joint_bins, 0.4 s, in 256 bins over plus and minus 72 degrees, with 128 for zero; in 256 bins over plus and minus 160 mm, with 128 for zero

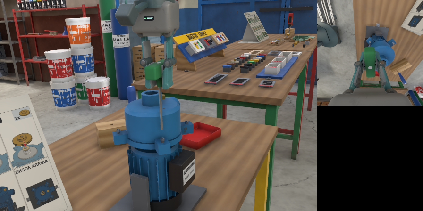R joints -18 104 157 157 -2 -104 101, 766 224 326, 1 -2 -100, 99 12 1, 20. Torso joints 613. Base. Camera 490 680 451, 50 -81 -31, -86 -51 -5

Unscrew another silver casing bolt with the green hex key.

129 128 130 130 129 126 212 29 128 128 128 128
